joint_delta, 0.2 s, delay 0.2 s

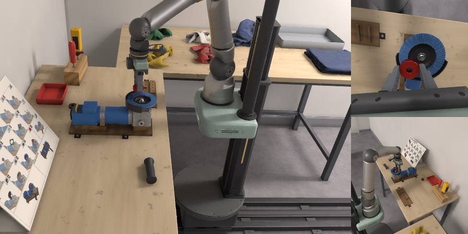R joints -30 11 5 103 -1 65 -157, 418 252 179, 0 0 -100, -21 98 0, 39. Torso joints 452. Camera 419 1464 847, -11 -83 -55, -99 7 8

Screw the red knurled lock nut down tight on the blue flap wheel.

R447510485506503483492461
